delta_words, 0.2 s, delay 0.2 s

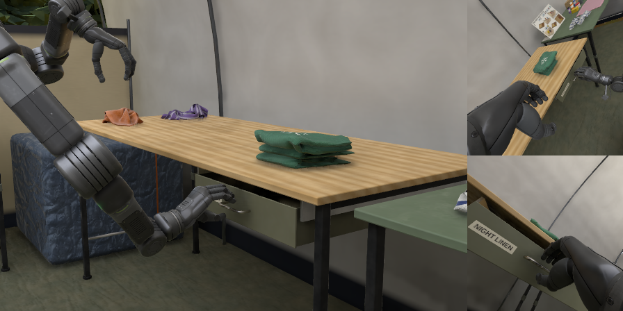R -27 369 1306, 79 34 52, 28 -94 19, 29, tips 15 25 124, 21 69 125, 4 70 125, -12 70 122, -27 72 109. L -322 43 1450, 9 100 0, -100 9 -3, 50, tips 15 -14 124, 21 -79 125, 4 -80 125, -13 -80 122, -27 -82 109. Base. Camera 1062, 0 18 98, 100 0 0

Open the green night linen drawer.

R right 8 down 4 away 7 close 1t500500500i500500500m500499500l500500500 L right 0 tipaway 0 close 1t500500500i500499500m500500500r500499500 B500500500
